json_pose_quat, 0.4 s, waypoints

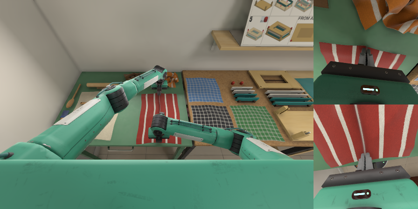R 367 -12 794, 0 0 -100, -1 -100 0, 3. L 723 -18 794, 0 0 -100, 0 -100 0, 3. Base. Head 0 55. Camera 126 -1 1506, 57 0 -82, 0 -100 0
{"right": {"position": [0.367, -0.012, 0.794], "rotation": [0.001, -1.000, 0.004, 0.001], "gripper": 0.003}, "left": {"position": [0.723, -0.018, 0.794], "rotation": [0.000, 1.000, 0.000, 0.001], "gripper": 0.003}, "base": [0.000, 0.000, 0.000], "head": [0.000, 0.961]}

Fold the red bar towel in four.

{"right": {"position": [0.367, -0.013, 0.801], "rotation": [0.000, -1.000, 0.005, 0.002], "gripper": 0.005}, "left": {"position": [0.723, -0.017, 0.801], "rotation": [0.000, 1.000, 0.000, 0.000], "gripper": 0.004}, "base": [0.001, 0.000, 0.000], "head": [0.000, 0.958]}
